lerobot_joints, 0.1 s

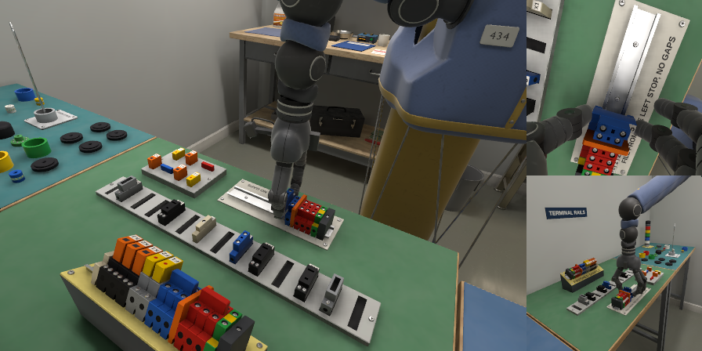R joints -33 118 15 132 -60 3 -31, 511 -470 47, 1 0 -100, -100 8 -1, 61, tips 0 -37 177, 15 58 178, -15 34 178. Torso joints 629. Camera 983 -429 418, -81 -15 -56, -21 98 5
{"j1.pos": -32.9, "j2.pos": 117.7, "j3.pos": 15.1, "j4.pos": 131.9, "j5.pos": -59.7, "j6.pos": 3.3, "j7.pos": -30.9, "grip.pos": 40, "thumb_x.pos": 0.0, "thumb_y.pos": -37.0, "thumb_z.pos": 176.8, "index_x.pos": 15.2, "index_y.pos": 58.0, "index_z.pos": 178.1, "middle_x.pos": -15.2, "middle_y.pos": 34.5, "middle_z.pos": 178.1, "t1.pos": 628.8}

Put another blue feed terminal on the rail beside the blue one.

{"j1.pos": -33.7, "j2.pos": 118.1, "j3.pos": 15.6, "j4.pos": 132.1, "j5.pos": -59.2, "j6.pos": 2.6, "j7.pos": -29.7, "grip.pos": 30, "thumb_x.pos": 0.0, "thumb_y.pos": -26.3, "thumb_z.pos": 174.2, "index_x.pos": 15.2, "index_y.pos": 58.4, "index_z.pos": 178.1, "middle_x.pos": -15.2, "middle_y.pos": 16.9, "middle_z.pos": 173.3, "t1.pos": 628.8}
